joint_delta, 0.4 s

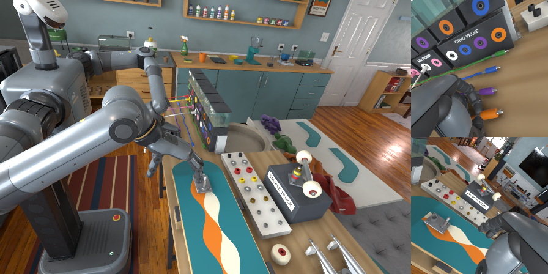R joints -22 85 49 106 -91 82 -173, 444 -421 1175, 0 0 -100, 100 0 0, 96, tips 17 -13 122, 29 106 123, 6 107 125, -18 107 121. L joints 89 42 -90 109 -124 87 -57, 483 16 932, 5 -8 -100, -86 -52 0, 0, tips 17 -36 106, 25 -53 108, 6 -44 72, -13 -40 64. Torso joints 664. Base. Camera 393 -825 1570, 24 79 -56, 97 -21 12

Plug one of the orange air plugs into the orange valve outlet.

R500499501501500501500500t500500500 L517515515511523512488501t501491497i499509496m500500495r500500495 B500500500
